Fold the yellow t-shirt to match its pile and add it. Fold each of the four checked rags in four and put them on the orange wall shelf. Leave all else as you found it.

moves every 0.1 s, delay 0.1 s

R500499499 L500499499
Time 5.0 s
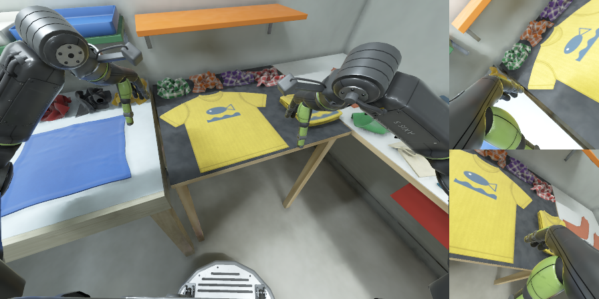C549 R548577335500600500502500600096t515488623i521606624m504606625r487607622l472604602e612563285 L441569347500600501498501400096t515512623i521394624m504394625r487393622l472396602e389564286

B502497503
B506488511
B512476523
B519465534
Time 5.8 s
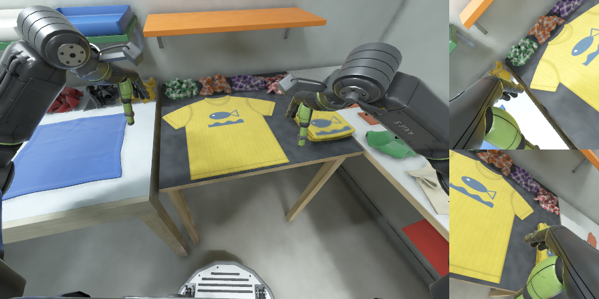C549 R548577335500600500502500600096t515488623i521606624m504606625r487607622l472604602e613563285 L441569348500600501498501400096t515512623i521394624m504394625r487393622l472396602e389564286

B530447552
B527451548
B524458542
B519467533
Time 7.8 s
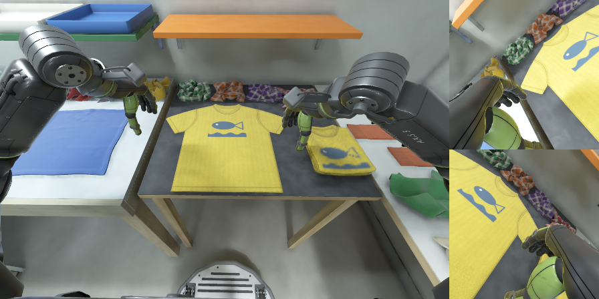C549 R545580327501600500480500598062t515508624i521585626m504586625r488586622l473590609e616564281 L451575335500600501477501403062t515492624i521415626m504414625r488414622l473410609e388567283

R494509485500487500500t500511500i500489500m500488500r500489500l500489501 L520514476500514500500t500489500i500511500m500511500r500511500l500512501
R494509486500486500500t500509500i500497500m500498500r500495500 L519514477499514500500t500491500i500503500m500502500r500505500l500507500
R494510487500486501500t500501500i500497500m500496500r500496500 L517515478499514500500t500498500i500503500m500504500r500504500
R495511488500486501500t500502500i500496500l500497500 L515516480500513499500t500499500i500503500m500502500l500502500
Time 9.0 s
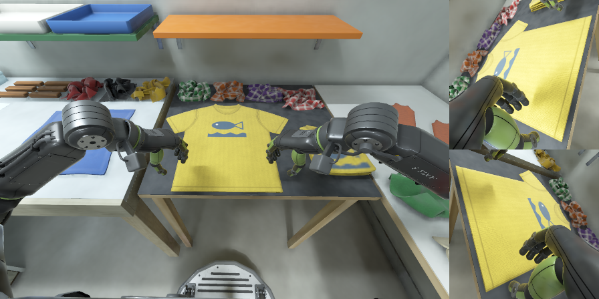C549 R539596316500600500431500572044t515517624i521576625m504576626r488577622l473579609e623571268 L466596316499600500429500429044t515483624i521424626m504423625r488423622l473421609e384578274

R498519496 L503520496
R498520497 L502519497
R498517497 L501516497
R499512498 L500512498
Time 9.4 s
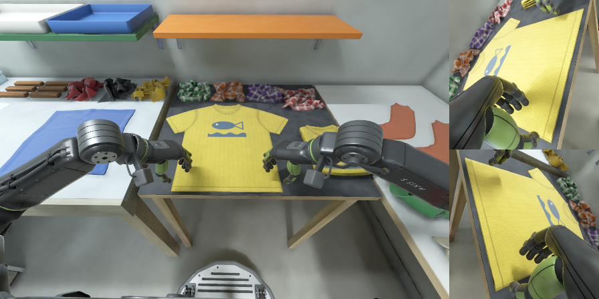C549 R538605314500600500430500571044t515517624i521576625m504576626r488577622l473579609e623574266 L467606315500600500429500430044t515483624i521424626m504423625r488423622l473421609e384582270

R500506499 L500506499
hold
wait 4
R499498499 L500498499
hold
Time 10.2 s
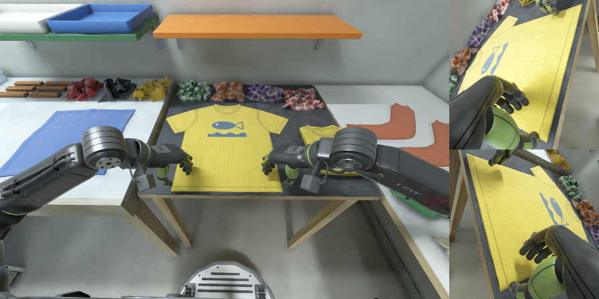C549 R538607314500600500430500571044t515517624i521576625m504576626r488577622l473579609e623575266 L467607315500600500429500430044t515483624i521424626m504423625r488423622l473421609e384582270

R500498499 L500498499
hold
hold
R499502499 L501502499
R498505499 L501505500
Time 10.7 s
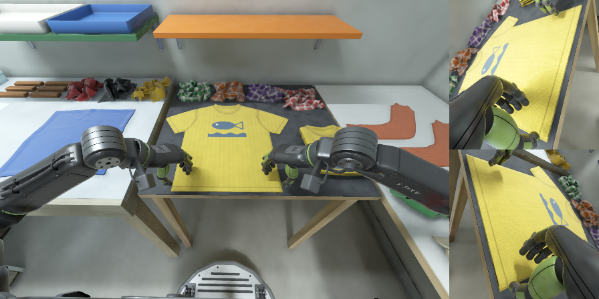C549 R538607314500600500430500571044t515517624i521576625m504576626r488577622l473579609e623575266 L468607315500600500429500430044t515483624i521424626m504423625r488423622l473421609e384582270

R497507499 L502508500
R497508499 L502509499
R498508499 L502508499
R500507499 L501506500
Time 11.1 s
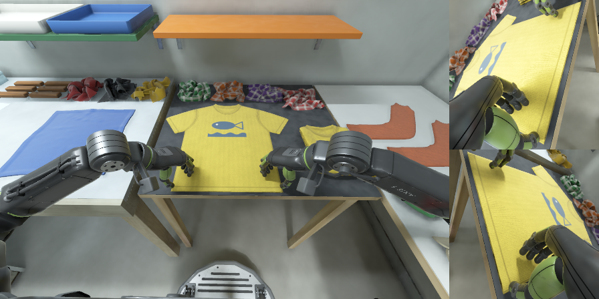C549 R537610314500600500430500571044t515517624i521576625m504576626r488577622l473579609e622577266 L468610315500600500429500430044t515483624i521424626m504423625r488423622l473421609e384584269

R500505499 L500505500
R500504499 L499504499
R500502499 L499502499
R500501500 L499502499500500501500
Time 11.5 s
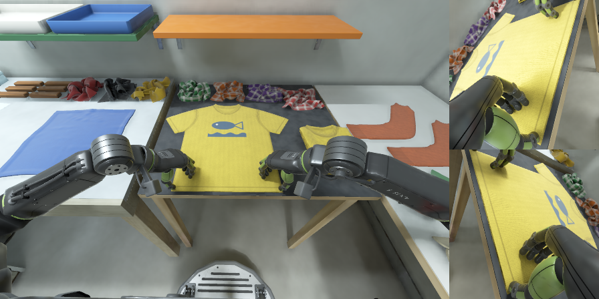C549 R537612314500600500430500571044t515517624i521576625m504576626r488577622l473579609e622578265 L468612315501600500429501430044t515483624i521424626m504423625r488423622l473421609e384585268

hold
Li500499500
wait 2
R500501499501500501500t500506500i500495500m500495500r500495500l500495500 L500502500500500500500t500495500i500505500m500505500r500505500l500505500
L500501499500500499500
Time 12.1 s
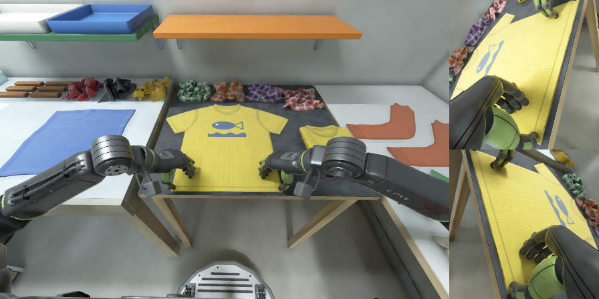C549 R537612314500600500430500571044t515517624i521576625m504576625r488577622l473579609e622578265 L469612315500600501429501430044t515482624i521424625m504423625r488423622l473421609e384585268

R499501499i500495500m500495500r500495500l500495500 L501501499i500505500m500505500r500505500l500505500
R498501500t500504500i500494500m500495500r500495500l500495500 L501501499500500500500t500496500i500505500m500505500r500505500l500505500
R497501500t500504500m500495500r500495500l500495500 L501501500i500505500m500505500r500505500l500505500
Rt500504500i500494500m500495500r500495500l500495500 L501501499t500496500i500505500m500505500r500505500l500505500
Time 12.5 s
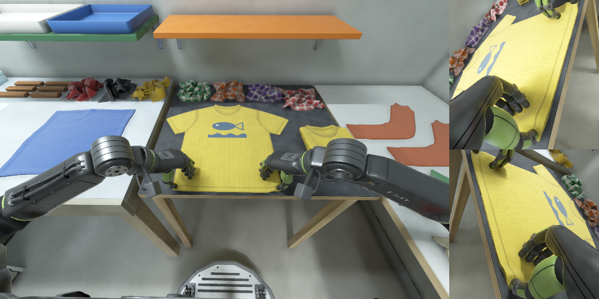C549 R536612314499600501430499571031t515523624i521569626m504569625r488569622l472571609e622578265 L469612315501600502428502430031t515477624i521431626m504431625r488431622l472429609e384585268

R498501500t500504500i500494500m500495500r500495500l500495500 L502501499t500496500i500506500m500505500r500505500l500505500
R498501500t500504500i500494500m500495500r500495500l500495500 L502501499t500496500i500506500m500505500r500505500l500505500
R498501500t500504500i500494500m500495500r500495500l500495500 L502501500t500496500i500506500m500505500r500505500l500505500
R498501499t500505500i500493500m500494500r500495500l500495500 Lt500495500i500506500m500505500r500505500l500505500
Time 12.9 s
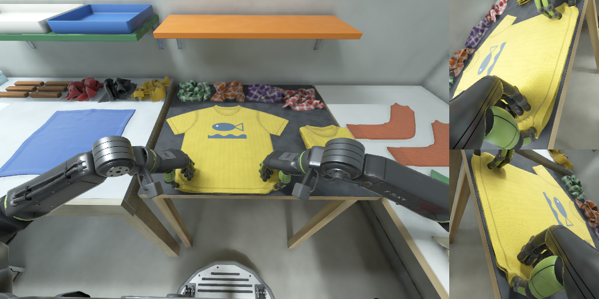C549 R535612314499600501430499571021t514527624i521563626m504563626r488563622l472565609e622579266 L470612315501600502429502430021t515473624i521437626m504436625r488437622l472435609e385586269

R498501499t501505500i500493500m500494500r500495500l500495500 L501501499t500495500i500506500m500505500r500505500l500505500
R498501499t501505500i500493499m500494500r500494500l500495500 L502501499t500495500i500507500m500505500r500505500l500505500
R498502499t500505500i500492499m500494499r500494500l500495500 L502502499t500495500i500507499m500505500r500505500l500505500
R498502499t500505500i500493499m500494499r500494500l500495500 L502502499t500495500i500507499m500505500r500505500l500505500
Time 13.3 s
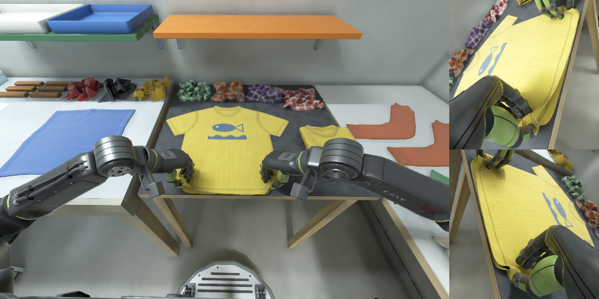C549 R534612314499600501430498571009t515532624i521556626m504557626r488557622l472559609e621579266 L471612316501600502429502430011t515468624i521443626m504441625r488443622l472441609e386586270

R498501499500500500500t500505500i500494499m500495500r500494500l500495500 Lt500495500i500507499m500505500r500505500l500505500
Rt500505500i500494499m500495500r500494500l501495500 L501501499t500495500m500505500r500506500l500505500
R498501500t500506500i500495499m500495500r500495500l501495500 L501501499t500494500i500506499m500505500r500506500l501506500
R498502500t501507500m500494500l500495500 L502502499t500493500m500506500
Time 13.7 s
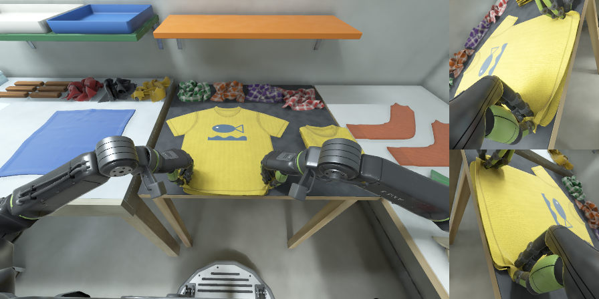C549 R534612314499600502430498571001t514535625i522551626m504552626r487549622l472553609e620579267 L471612316501600502429502430001t515464625i521449626m504447626r487449622l472447609e386586270

Rt502517495i499492497m500495498l500497500 Lt501492500m500506500
R499502499t504532487i498484493m501491495 L500502499t502488496i499507497m500503498
Rt506542478i497478489m502487493 Lt503473489i498514494m501507496r500501500
Lt505461480i497521490m501511494
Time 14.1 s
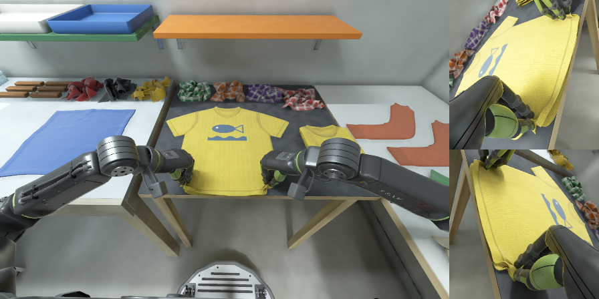C549 R533612314499600502430498571000t514538625i520549625m504550626r488547622l472549609e620580267 L472611316501600502429502430000t514463626i522451625m504450626r488452622l473451609e387587271

Rt506539479i499478489 Lt506458478i496521489m501511494
Rm502492495 Li495520490
Rt507526485
hold
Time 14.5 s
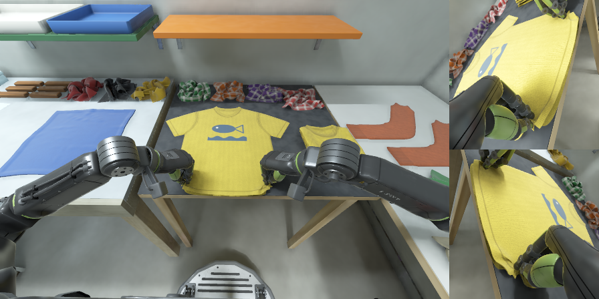C549 R533612314499600502430498571000t515550621i522547625m506546625r488547622l472549609e620580267 L472612315501600502428502430000t513461625i522451625m502451625r488453622l473451609e387587270

hold
Rm499491495
Ri496480490
R500498499 L499498499
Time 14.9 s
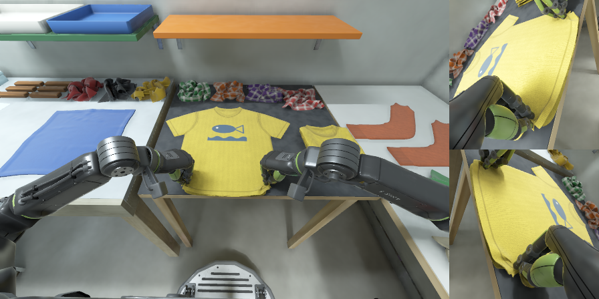C549 R533612314499600502430498571000t514551621i522547625m504546625r488547622l472549609e620580267 L472612315501600502428502430000t513461625i522452625m502451625r488453622l473451609e387587270

R500495499501500501500 L499495499
R501490499 L499491499501500499500
R501487498501500501500 L500487498
R501485498501500501500 L499485497502500498500
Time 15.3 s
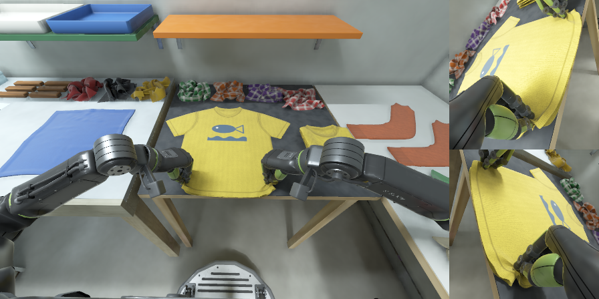C549 R534609314498600502430497571000t514552621i522547625m504546625r488547622l472549609e621578267 L472609315502600502429503430000t513461625i522452625m502451625r488453622l473451609e386585271

R501485499502500502500 L499485498
R501485499 L499486498501500499500
R501485498501500501500t501490504i499503501m500505501r500504500l500503500 L500486498501500499500
R501485498501500501500t501490503i500503501l500504500 L499486498501500498500
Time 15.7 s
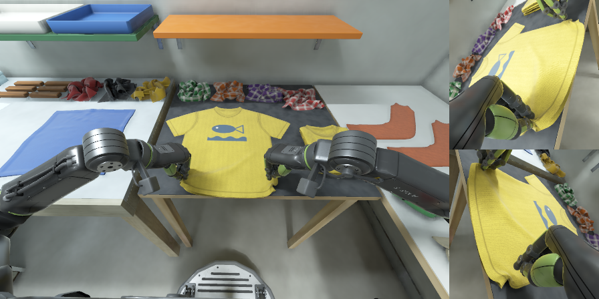C549 R534603313496600504430494571000t514551621i522548625m504546625r488548622l472550609e622576267 L471603314504600504429506430000t513461625i522452625m502451625r488453622l473451609e385583271

R501486498502500501500t500490503i500503501 L499486498502500498500
R500488499501500501500t500494501i500499500m500502501 L499488498
R500491499501500501500t499493501i501500500m500503501 L499491499
Rt499492501i501501500m499503501
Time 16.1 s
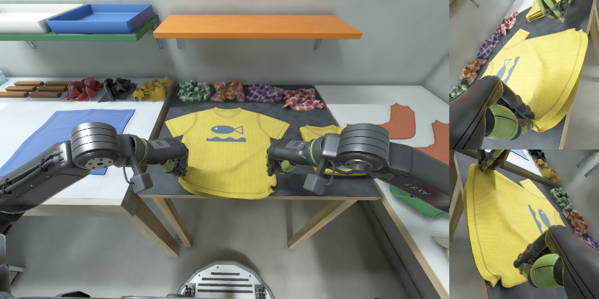C549 R534598313494600506430492571000t514550621i523550626m504547624r488551622l472553609e623574267 L471598314506600506429508430000t513461625i522452625m502451625r488453622l473451609e384581272

R500498499t499494500i501500500
Rt498494501
Rt498494501i501501501 L500499499
hold
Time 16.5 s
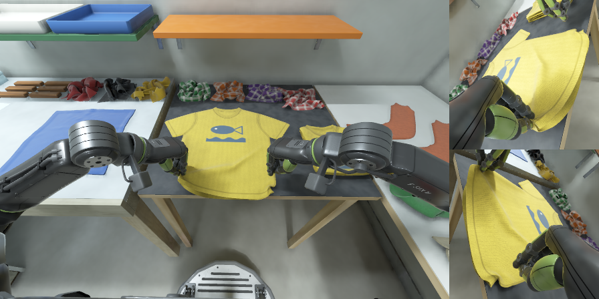C549 R534598313494600507430491571000t514549619i524549625m503547624r488551622l472553609e623573267 L471598314506600506429508430000t513461625i522452625m502451625r488453622l473451609e384581272

Ri501502501m499504502
Rt497492502i502505502m499506503r500502500l500502500
R499501500t497479503i502516503m498516504r500509500l498512502
R498502500499500500500t496464503i503528504m498531504r499527501l498523502
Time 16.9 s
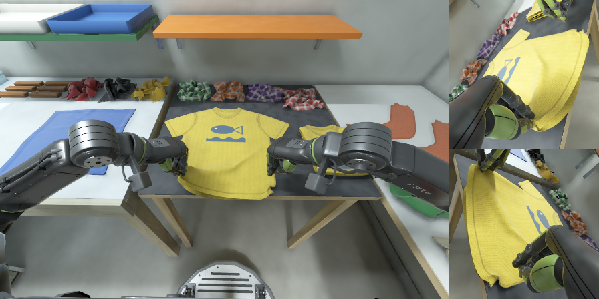C549 R534598313494600506430491571006t512536622i525557627m502557627r487557622l471560611e623574267 L471598314506600506429508430000t513461625i522452625m502451625r488453622l473451609e384581272

R498502499t499465501i501530502m500530501r500529500l500525500
R498501499500500499500t501478500i498524499m501518499l501517499
R498501499500500499500t502491500i498511499m502510498r501510499l502510498
R498501500i497507498l501506499
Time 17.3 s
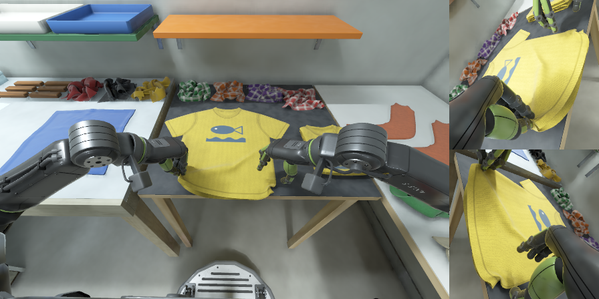C549 R533599313495600506430493571060t513509622i525584628m503582626r488583622l472583610e622574268 L471598314506600506429508430000t513461625i522452625m502451625r488453622l473451609e384581272

R498502500499500499500t501500501l501504499
R498502500i498502498
R498501500t501501501i499498498m500500499
R498501499
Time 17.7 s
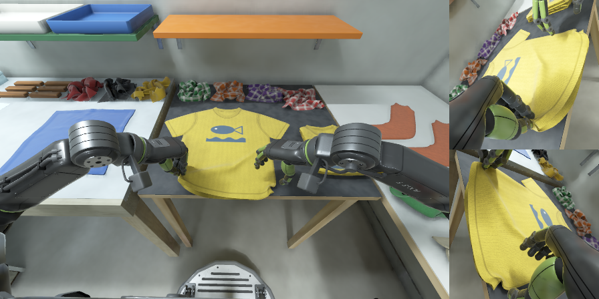C549 R532600314496600505430494571061t513509623i522586626m503584626r488584622l472586609e621575269 L471598314506600506429508430000t513461625i522452625m502451625r488453622l473451609e384581272

R497502499499500500500
R497502499499500499500t501501501i499499500m501499500
R498501499
R498501499
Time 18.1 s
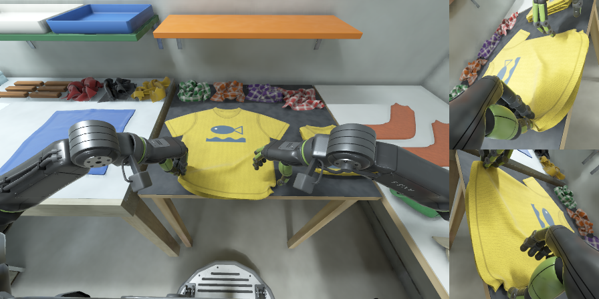C549 R531601313497600504430495571059t514510624i522584626m504583625r488584622l472586609e620576270 L471598314506600506429508430000t513461625i522452625m502451625r488453622l473451609e384581272

R498501499
R498502500499500499500
R498502500
hold
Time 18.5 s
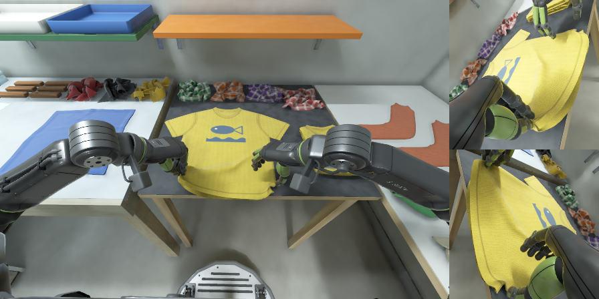C549 R530602314498600503430496571058t514510625i521583626m504583625r488584622l472586609e619577272 L471598314506600506429508430000t513460625i522452625m502451625r488453622l473451609e384581272

hold
hold
R499502499
R499506499
R499510499
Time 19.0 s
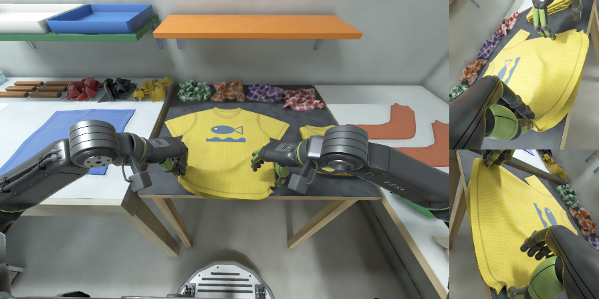C549 R530603314498600503430496571058t514510625i521583626m504583625r488584622l472586609e618578272 L471598314506600506429508430000t513460625i522452625m502451625r488453622l473451609e384581272

R499511499
R499511499
R499510499
R499508500
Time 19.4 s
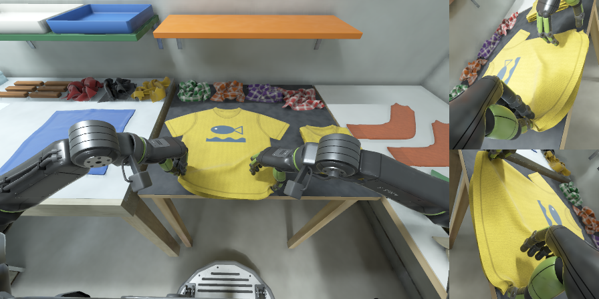C549 R530609314498600503430496571058t514510625i521583626m504583625r488584622l472586609e618580270 L471598314506600506429508430000t513460625i522451625m502451625r488453622l473451609e384581272

R500507500
R500506499
R500505499
R499504499
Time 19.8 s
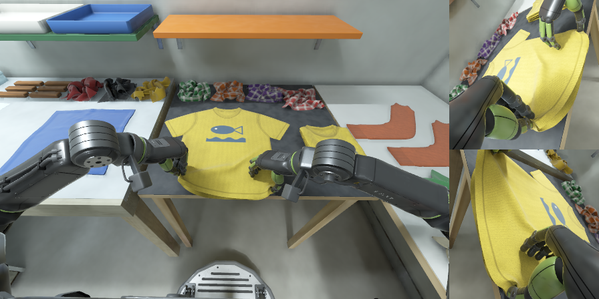C549 R529612314498600503430496571058t514510625i521583626m504583625r488584622l472586609e618581269 L471598314506600506429508430000t513460625i522451625m502451625r488453622l473451609e384581272

R499503499
R500502499
hold
Rt501501500
R500502499
hold
Rt502501500
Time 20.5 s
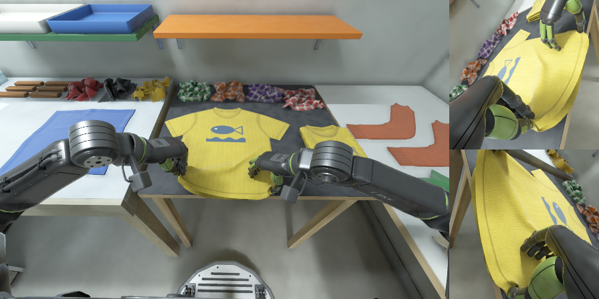C549 R529612314498600503430497571058t514510624i521583626m504583625r488584622l472586609e618581270 L471598314506600506429508430000t513460625i522451625m502451625r488453622l473451609e384581272

Rt501505500i500497499m500495500r500495500l500495500
hold
R500502500i500496500m500495500r500495500l500496500
Rt501505500i500495500m500495500r500495500l500496500
R500502500500500500500i500495500m500495500r500494500l500496500
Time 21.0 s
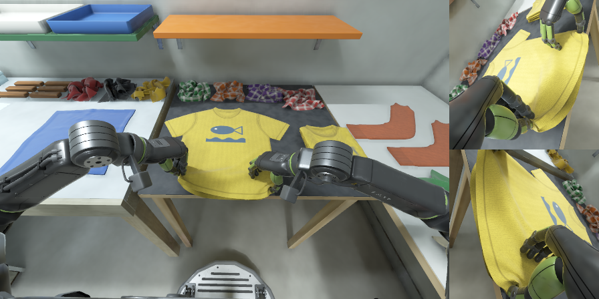C549 R529612314498600503430497571051t515512624i521579625m504577625r488578622l472580609e618581270 L471598314506600506429508430000t513460625i522451625m502451625r488453622l473451609e384581272

R500502500t500505500i500495500m500495500r500494500l500496500
Rt501500500i500495500m500495500r500494500l500496500
R500502500t500499500i500495500m500495500r500494500l500496500
Ri500495500m500495500r500494500l500495500
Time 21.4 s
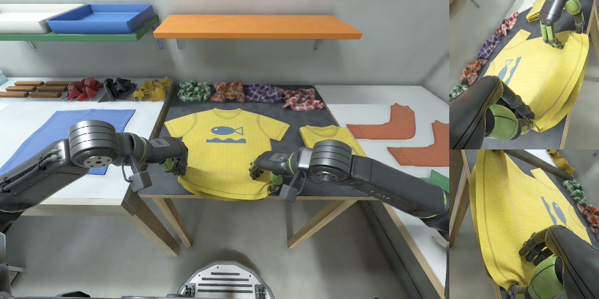C549 R529612314498600502430497571044t515512624i521572625m504570625r488569622l472574609e618582270 L471598314506600506429508430000t513460625i522451625m502451625r488453622l473451609e385581272

R500502500i500495500m500495500r500494500l500495500
Ri500495500m500495500r500494499l500495500
Ri500495500m500495500r500494499l500495500
R501501500i500495500m500495500r500494500l500495500
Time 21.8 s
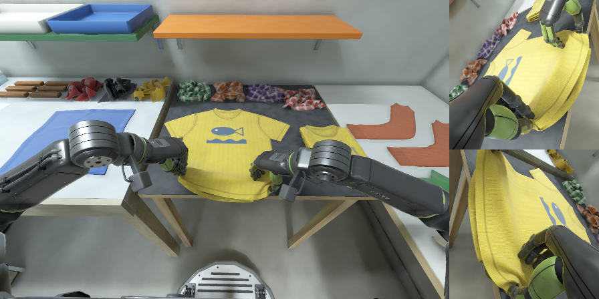C549 R529612314498600503430497571039t514511624i521566625m504565625r488562621l472567609e618582270 L471598314506600506429508430000t513460625i522451625m502451625r488453622l473451609e385581272

Ri500495500m500495500l500495500
R501501500499500499500i500495500m500495500r500495500l500494500
Ri500494500m500495500r500495500l500494500
R500502500i500494500m500495500r500495500l500494500
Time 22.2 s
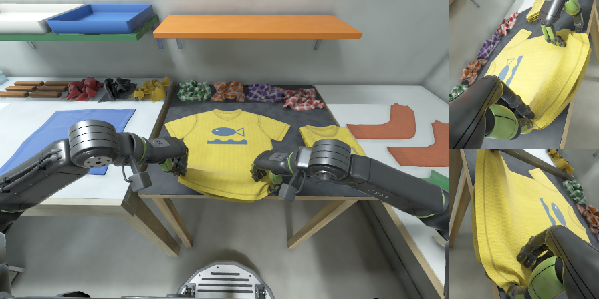C549 R529612315498600502430497571033t515512624i521560626m504559626r488555622l472560609e617582270 L471598314506600506429508430000t513460625i522451625m502451625r488453622l473451609e385581272

Ri500494500m500495500r500495500l500494500
Ri500494500m500495500r500495500l501494500
Ri500493500m500495500r500495500l501494500
R501502499i500493499m500494500r500495500l500494500
